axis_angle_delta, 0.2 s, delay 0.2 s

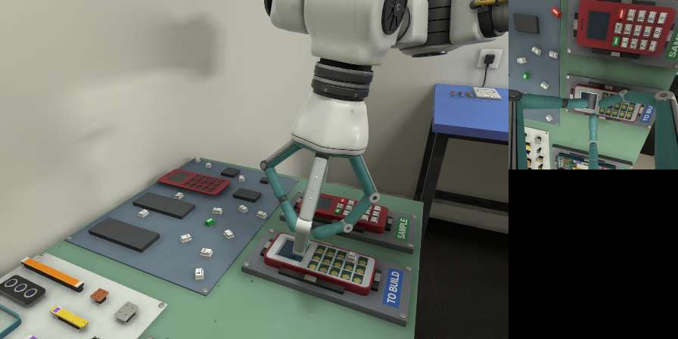R 353 134 822, 6 13 -99, -100 -5 -7, 21, tips 0 -17 167, 14 8 167, -15 9 167. Base. Camera 117 402 1105, 70 -57 -43, -63 -78 -1

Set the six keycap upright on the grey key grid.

position: 8.3 7.1 -1.1; rotation: -0.09 0.13 -0.99 46.8; gripper: 2.1; thumb: 0.0 0.1 0.0; index: 0.0 0.0 0.0; middle: 0.0 0.0 0.0
base: 0.0 0.0 0.0
